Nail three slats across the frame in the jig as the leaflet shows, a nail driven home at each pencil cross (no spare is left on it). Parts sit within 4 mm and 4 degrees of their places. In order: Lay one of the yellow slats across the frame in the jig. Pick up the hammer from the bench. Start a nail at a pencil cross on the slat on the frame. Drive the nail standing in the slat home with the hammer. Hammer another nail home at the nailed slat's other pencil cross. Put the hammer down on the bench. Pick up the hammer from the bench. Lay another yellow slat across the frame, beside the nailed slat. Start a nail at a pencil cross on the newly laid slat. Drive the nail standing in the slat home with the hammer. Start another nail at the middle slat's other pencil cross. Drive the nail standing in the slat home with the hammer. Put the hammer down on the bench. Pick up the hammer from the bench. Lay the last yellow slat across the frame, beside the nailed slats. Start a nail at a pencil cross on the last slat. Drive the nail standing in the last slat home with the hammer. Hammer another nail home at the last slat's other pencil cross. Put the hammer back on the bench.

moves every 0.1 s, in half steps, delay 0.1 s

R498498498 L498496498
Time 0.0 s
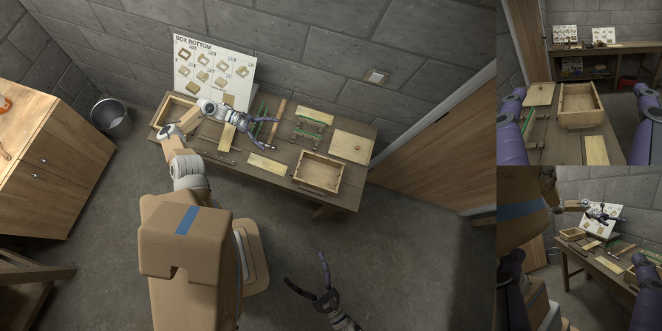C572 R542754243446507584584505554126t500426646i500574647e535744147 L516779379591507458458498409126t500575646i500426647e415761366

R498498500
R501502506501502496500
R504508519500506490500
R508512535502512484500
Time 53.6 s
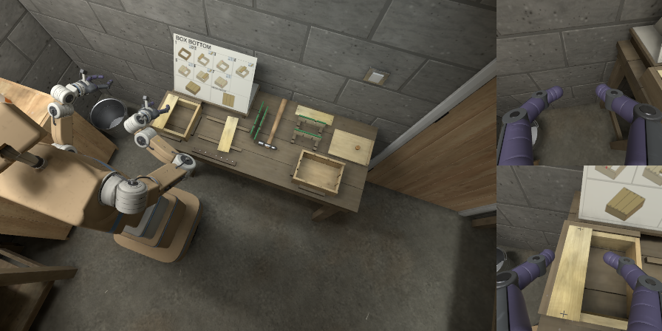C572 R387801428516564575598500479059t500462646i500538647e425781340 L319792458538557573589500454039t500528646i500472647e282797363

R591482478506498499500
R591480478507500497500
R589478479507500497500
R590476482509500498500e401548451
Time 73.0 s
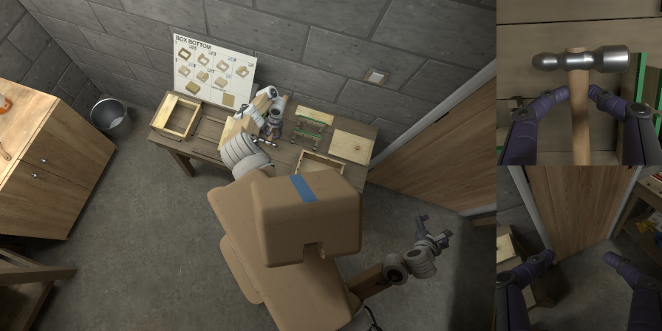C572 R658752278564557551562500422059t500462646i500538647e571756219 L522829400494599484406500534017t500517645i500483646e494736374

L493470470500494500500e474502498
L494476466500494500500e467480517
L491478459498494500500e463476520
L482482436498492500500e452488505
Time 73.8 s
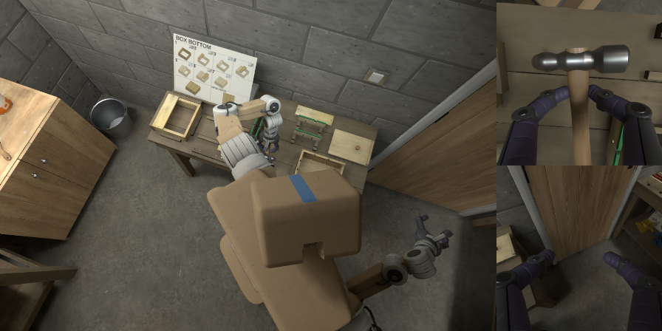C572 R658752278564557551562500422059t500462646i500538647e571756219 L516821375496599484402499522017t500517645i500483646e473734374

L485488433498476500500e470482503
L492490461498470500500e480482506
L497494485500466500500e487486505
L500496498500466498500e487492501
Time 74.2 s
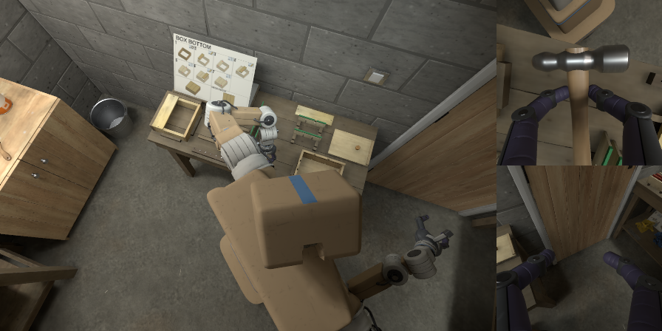C572 R658753278564557551562500422059t500462646i500538647e571756219 L513820362499599483400499503017t500517645i500483646e466730375

L500494500500466498500
L498494498500464500500
L498494498500462500500
L498494498500464500500
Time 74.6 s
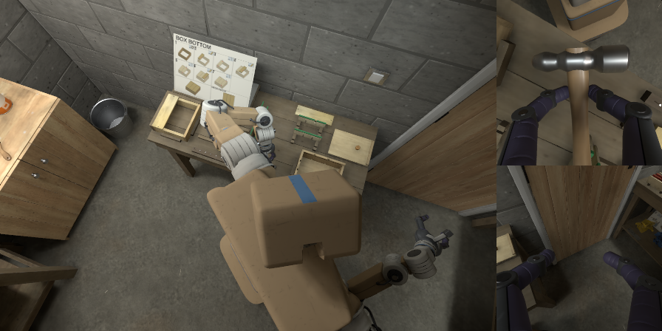C572 R658753278564557551562500422059t500462646i500538647e571756219 L513820363504598483403500476017t500517645i500483646e462728375

L498494498500464500500
L498496498500466500500
L498494498500466500500
L498494498500464500500
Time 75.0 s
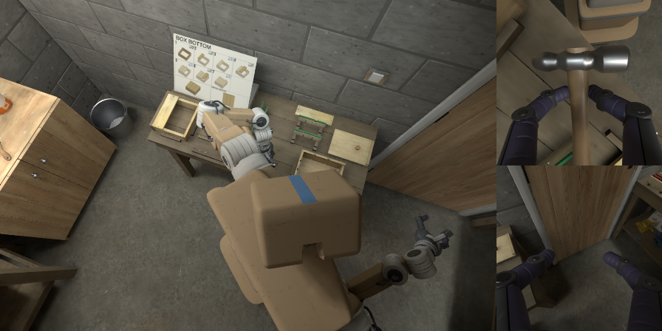C572 R658753278564557551562500422059t500462646i500538647e571756219 L513820363508598484413500451017t500517645i500483646e459728373

L498494498500464500500
L499494496502464500500
L499494496502464500500
L498496498500464500500
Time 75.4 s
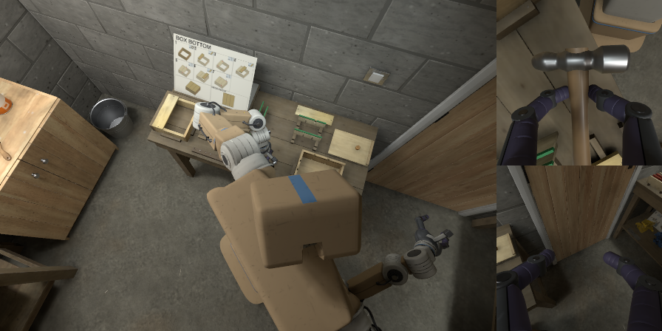C572 R658753278564557551562500422059t500462646i500538647e571756219 L513820362512599488429500429017t500517645i500483646e456727372

L498496498500464500500
L499494496500466500500
L499494496500464500500e488508483
L498496498500464500500
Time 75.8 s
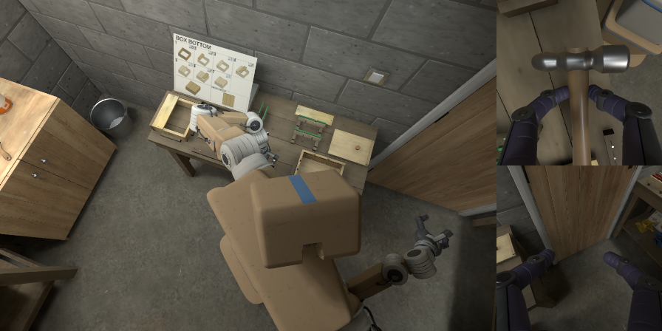C572 R658753278564557551562500422059t500462646i500538647e571756219 L513820363515599491451500413017t500517645i500483646e453727370

L500496500500464500500
L503494505500466500500
L504494509502466500500
L506496512502464500500
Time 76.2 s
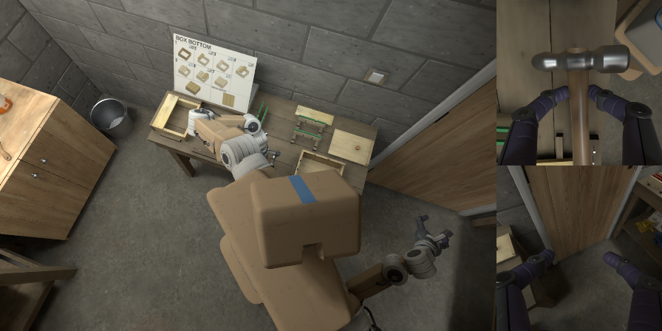C572 R658753278564557551562500422059t500462646i500538647e571756219 L513820364517599495475500403017t500517645i500483646e451729367

L506498512500464500500
L506496512500464500500
L506496512500464500500
L506496510500464500500
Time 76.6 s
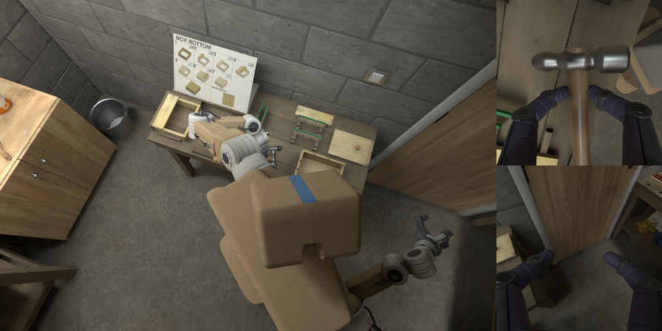C572 R658753278564557551562500422059t500462646i500538647e571756219 L515820367517599500503500400017t500517645i500483646e451731365

L506496512502466500500e507506497
L506496512502466500500e505510495
L506496512500464500500e507516487
L506498510500464500500e506522481
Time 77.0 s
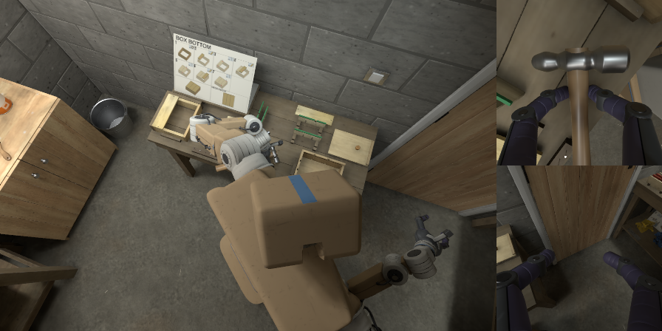C572 R658753278564557551562500422059t500462646i500538647e571756219 L516821370516599506533500406017t500517645i500483646e452734362

L506498510500464500500e510528474
L506496512500464500500e511530472
L508496512500466500500e516538458
L509498512502464500500e526550442
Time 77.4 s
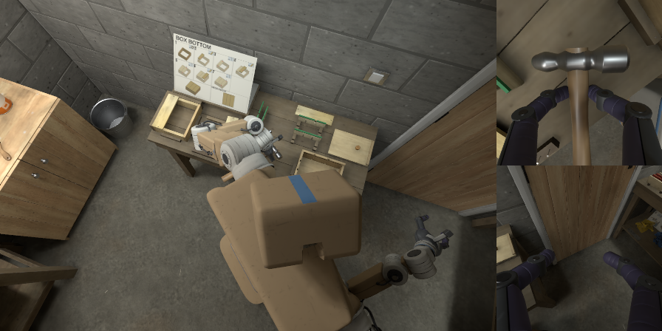C572 R658753278564557551562500422059t500462646i500538647e571756219 L517821373514599509554500416017t500517645i500483646e454739357

L507500514502464500500e533552438
L510502519500464500500e538544449
L513504525500464500500e543532467
L516506530502464500500e541524481
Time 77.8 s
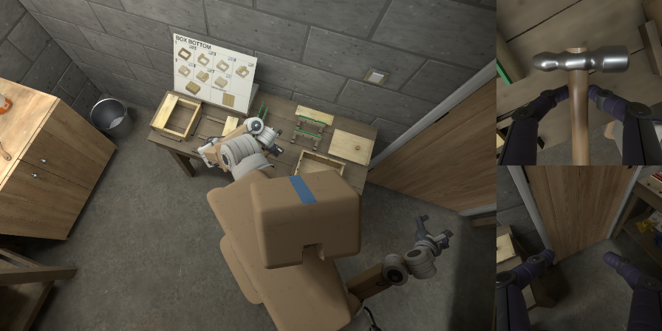C572 R658752278564557551562500422059t500462646i500538647e571756219 L520823378512599512575500434017t500517645i500483646e460749346

L515508532502466500500e540520487
L514508530502466500500e538516486
L515510526500464500500e534514487
L512522521500472500500e524508495
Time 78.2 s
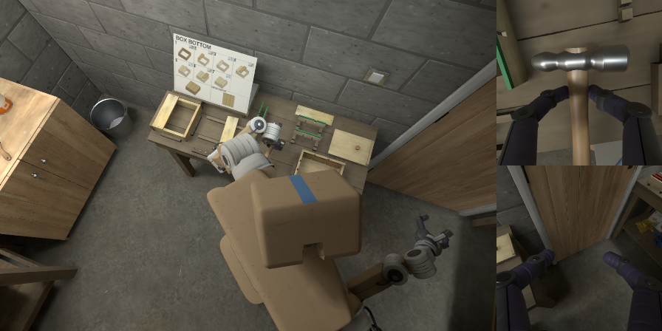C572 R658753278564557551562500422059t500462646i500538647e571756219 L523826386507599515591500459017t500517645i500483646e471754341

L509536514502484500500e512502503
L504542509502492498500e505500505
L500542502e503500503
L498534498e504502499
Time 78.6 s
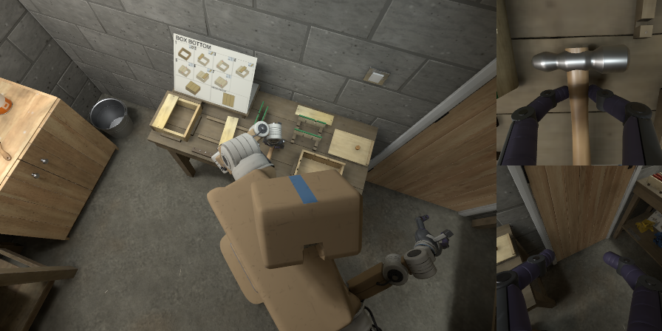C572 R658753278564557551562500422059t500462646i500538647e571756219 L525835388505599515594500467017t500517645i500483646e473755342

L498522498e506502499
L498510498e504502499
L500500498
hold
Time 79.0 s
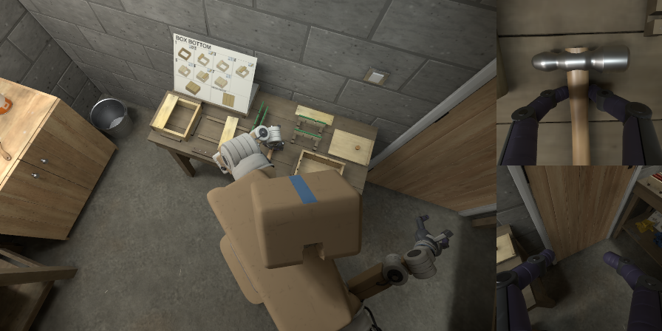C572 R658753278564557551562500422059t500462646i500538647e571756219 L524840388506599516594500467017t500517645i500483646e474755341

L498494498
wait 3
L498496498
hold
hold
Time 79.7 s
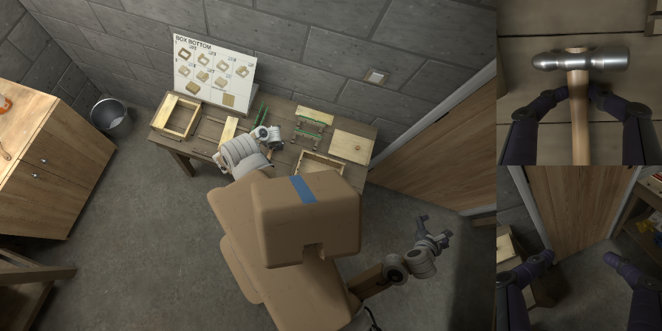C572 R658753278564557551562500422059t500462646i500538647e571756219 L524840388506599516594500466017t500517645i500483646e474755341

L500496498t500476489i500536479
Lt500489496i500518493
Lt500501500i500500501
Lt500502500i500497500
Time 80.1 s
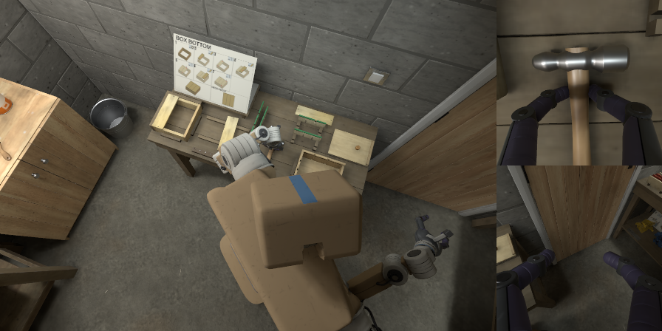C572 R658753278564557551562500422059t500462646i500538647e571756219 L524841388506599516594500466018t500518646i500483646e474755341

Lt500504500i500496500
Lt500509500i500492499
Li500491499
Li500494500
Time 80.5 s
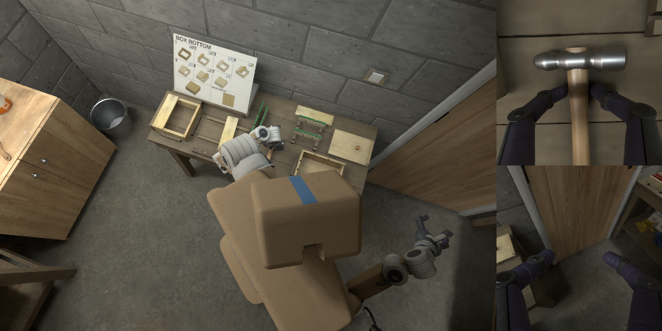C572 R658753278564557551562500422059t500462646i500538647e571756219 L524840388506598516594500466031t500524646i500477646e474755341

hold
hold
L501462496e505508477
L501426496e515514452
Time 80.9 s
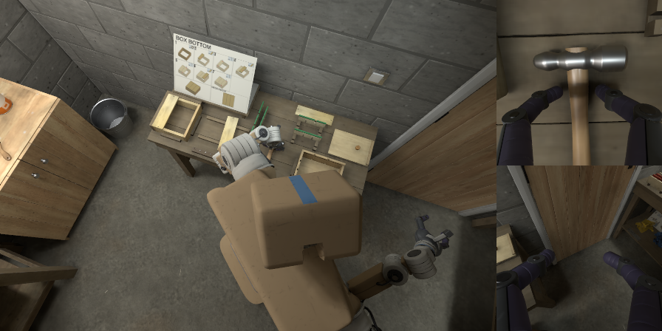C572 R658753278564557551562500422059t500462646i500538647e572756219 L524840388506599516594500466039t500528646i500472646e474755341

L498412498e531518444
L498412498
L498412500
L498418500
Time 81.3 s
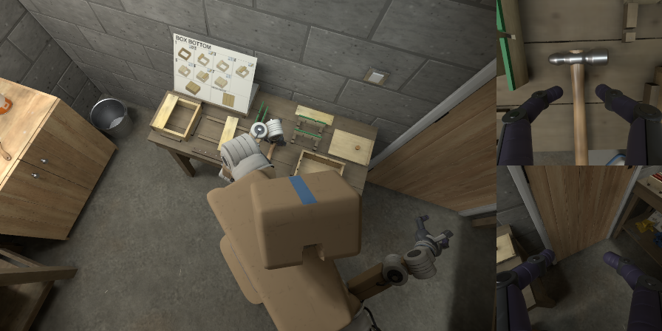C572 R658753278564557551562500422059t500462646i500538647e572756219 L525821388507598516594499466039t500528646i500472646e480758330

L499450496
L499480496
hold
hold
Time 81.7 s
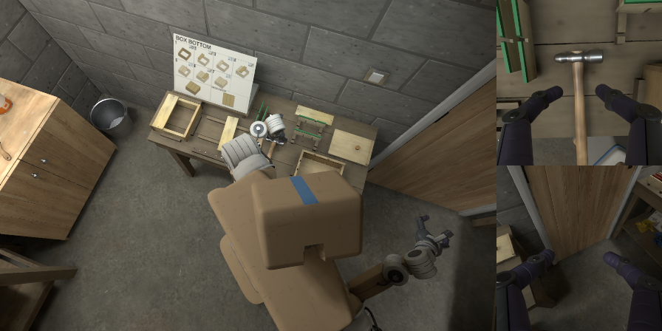C572 R658753278564557551562500422059t500462646i500538647e572756219 L525813388506598516594500466039t500528646i500472646e492759323

L500496498
L518490500502504498500
L563470504509516490500
L620442505517532479500e528498502
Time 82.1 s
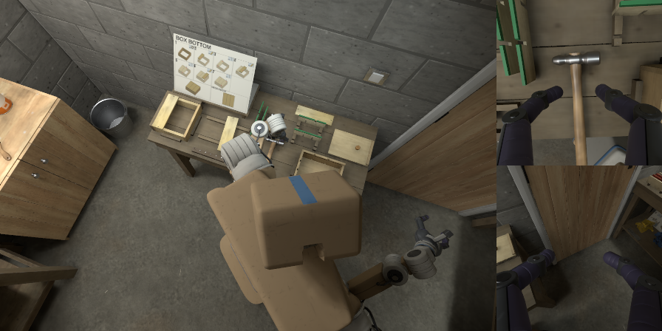C572 R658753278564557551562500422059t500462646i500538647e572756219 L531810389510598519592498461039t500528646i500472646e494759324

L672408500526546469500e539496501
L704372487536556461500e549492503
L712342469543562455500e555490502
L698324449546560453500e556488498
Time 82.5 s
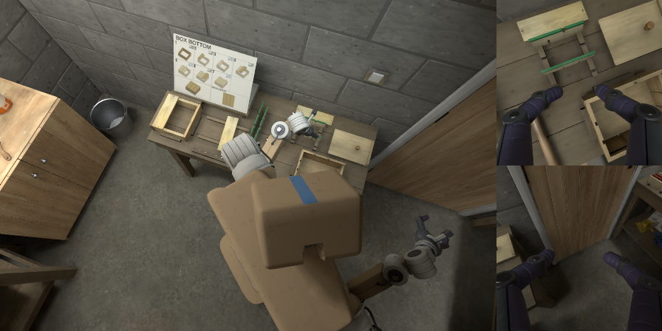C572 R658753278564557551562500422059t500462646i500538647e572756219 L568789388539587529572490432039t500528646i500472646e501758325

L662326437543550456500e550486497
L621344436540542462500e540488497
L578386448529528472500e528492494
L538436470516516483500e518494494
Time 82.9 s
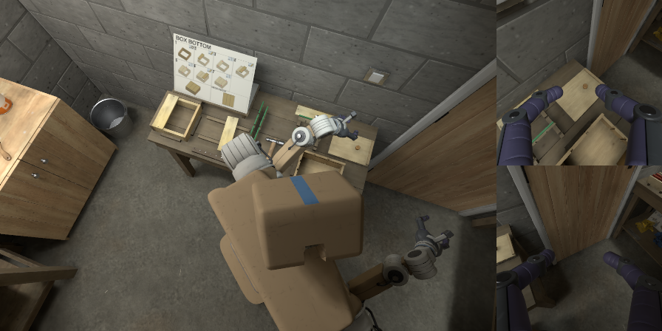C572 R658753277564557551562500422059t500462646i500538647e572756219 L600755376571562532542498409039t500528646i500472646e512756325

L511476488e509498496
Le503500497
hold
hold
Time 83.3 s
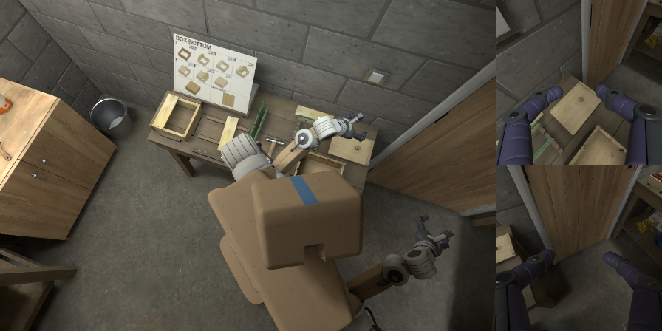C572 R658753278564557551562500422059t500462646i500538647e572756219 L604750374576558531538500408039t500528646i500472646e514755324

hold
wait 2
L496498499
hold
hold
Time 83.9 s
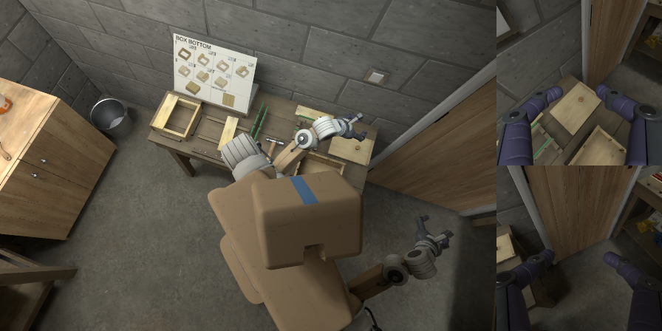C572 R658753277564557551562500422059t500462646i500538647e572756219 L604750374576557531538500408039t500528646i500472646e514755324

hold
B499498505
B498492515
B497486527
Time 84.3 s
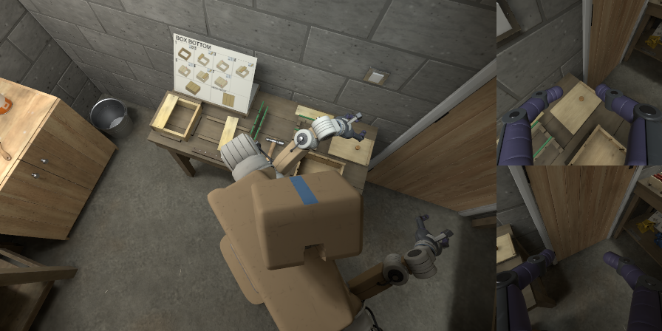C572 R658753279563557552563500423059t500462646i500538647e572756219 L602750374575558532539500408039t500528646i500472646e513755323

B496480539
L501496494 B495475549
B495469559
B494466566
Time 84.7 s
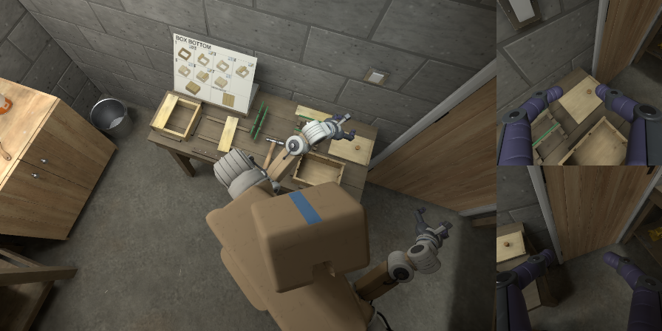C572 R657753287556557560573500431059t500462646i500538647e579756217 L590750375571557541551500414039t500528646i500472646e509755314

B493464571
B493461576
B494461575
B494461575
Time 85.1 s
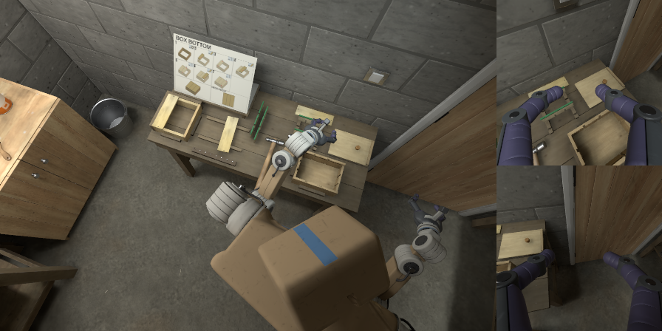C572 R654753301542557571586500449059t500462646i500538647e593756216 L569750372560557556568500427039t500528646i500472646e504755296

B493463571
B493464569
B494469561
B496474550
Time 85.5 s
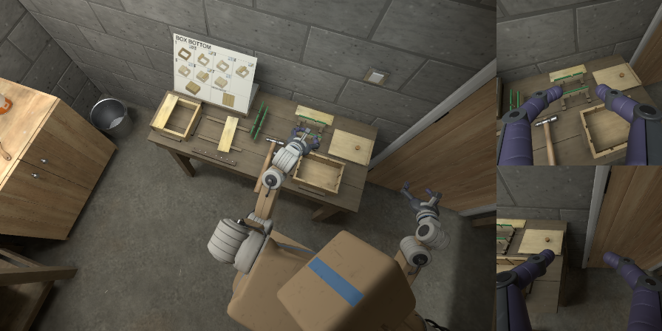C572 R649753314526557578595500468059t500462646i500538647e607756217 L551750365547557567582500443039t500528646i500472646e503755276

B496479540
B497485529
B498492516
hold
